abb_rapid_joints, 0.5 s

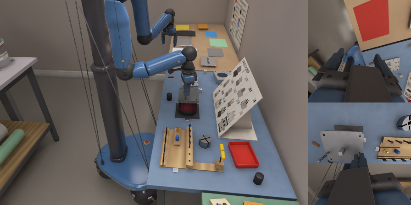R joints -13 -7 116 0 -108 0, 378 -149 987, 0 0 -100, 21 -98 0, 6. L joints 62 -1 112 0 -111 0, 238 516 1002, 0 0 -100, 88 -47 0, 94. Torso joints 845. Base. Camera 345 -1159 1650, -11 80 -59, 99 12 -3
T_ROB_R: MoveAbsJ [-12.6,-7.1,115.6,-0.1,-108.4,0.3], vmax, fine, tool0;
T_ROB_R: g_MoveTo 6.4;
T_ROB_L: MoveAbsJ [62.1,-1.0,112.1,0.0,-111.1,-0.1], vmax, fine, tool0;
T_ROB_L: g_MoveTo 94.0;
Set_torso [845.1];
Set_base [0.0,0.0,0.0];

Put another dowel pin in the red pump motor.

T_ROB_R: MoveAbsJ [-12.4,-7.3,115.7,-0.1,-108.2,0.1], vmax, fine, tool0;
T_ROB_R: g_MoveTo 22.4;
T_ROB_L: MoveAbsJ [62.1,-1.0,112.2,0.0,-111.2,-0.1], vmax, fine, tool0;
Set_base [0.0,0.1,0.0];
